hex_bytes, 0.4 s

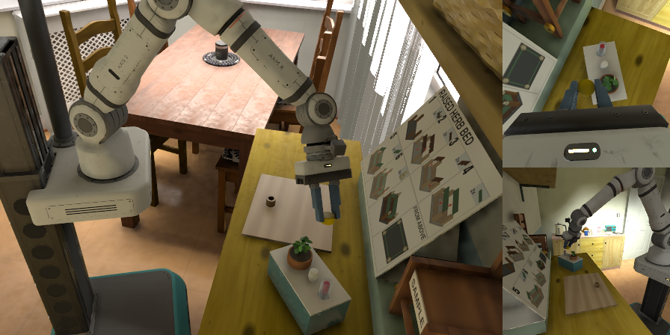R 199 568 628, 17 83 -53, -94 -2 -33, 28. Camera 761, 3 58 81, 100 -6 0

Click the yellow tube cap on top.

AEA9AFAAD6E38C89BCFFF
